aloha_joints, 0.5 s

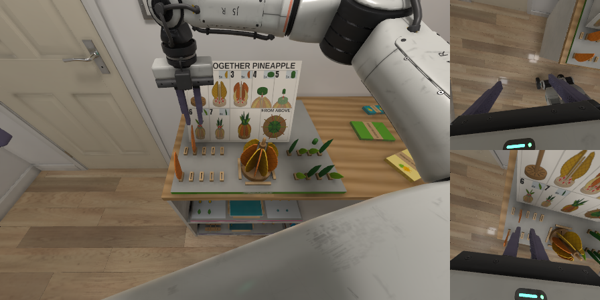R joints 103 14 -97 73 -76 91 71, 517 -48 210, -1 0 -100, -21 -98 0, 25. L joints -27 130 37 94 125 -91 26, 435 357 330, 0 0 -100, 0 -100 0, 128. Torso joints 369. Base. Head -18 52. Camera 141 -23 531, 58 -19 -79, -31 -95 0
[-0.464, 2.266, 0.643, 1.636, 2.182, -1.587, 0.449, 1.00, 1.806, 0.236, -1.693, 1.277, -1.324, 1.582, 1.243, 0.19, 0.369, 0.000, 0.000, 0.000, -0.313, 0.911]

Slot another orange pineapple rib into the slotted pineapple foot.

[-0.464, 2.265, 0.643, 1.636, 2.183, -1.588, 0.448, 1.00, 1.684, 0.149, -1.753, 1.172, -1.401, 1.460, 1.308, 0.19, 0.369, 0.000, 0.000, 0.000, -0.313, 0.911]
